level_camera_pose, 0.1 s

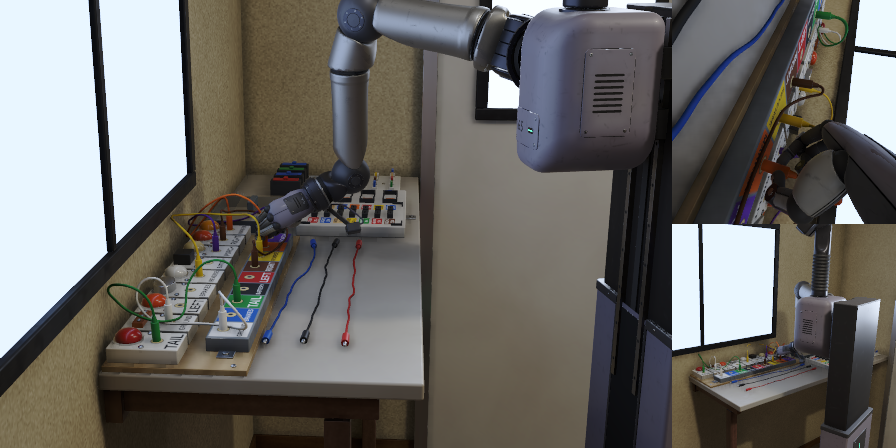R -137 503 1634, -64 66 39, -59 -9 -80, 1, tips 13 28 91, 16 45 93, 6 37 54, -8 35 48. Base. Camera 543, 0 28 96, 100 0 0
R466626659436566539441491420001t500500500i500500500m500500500r500500500 B500500500

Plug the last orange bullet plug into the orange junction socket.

R466626659436566539441491420009t502495501i499511498m499499507r500498507
